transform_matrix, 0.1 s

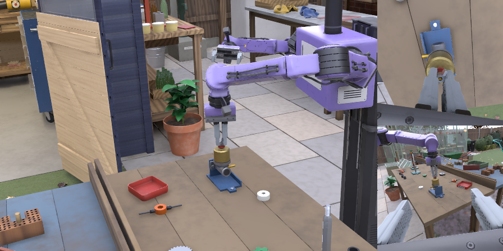R 397 -252 1060, 33 94 -7, 94 -33 11, 94. L 537 276 928, 0 -1 -100, 99 -16 0, 12. Camera 822 1690 1543, -12 -93 -36, -99 15 -6
right matrix: -0.080 0.939 0.334 0.397 0.102 -0.325 0.940 -0.252 0.992 0.110 -0.070 1.060; gripper: 0.094
left matrix: 0.164 0.986 -0.002 0.537 0.986 -0.164 -0.008 0.276 -0.008 0.000 -1.000 0.928; gripper: 0.012

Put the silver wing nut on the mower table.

right matrix: -0.081 0.939 0.333 0.397 0.102 -0.325 0.940 -0.253 0.992 0.110 -0.069 1.060
left matrix: -0.431 0.902 0.003 0.537 0.902 0.431 -0.008 0.276 -0.008 -0.001 -1.000 0.930; gripper: 0.000
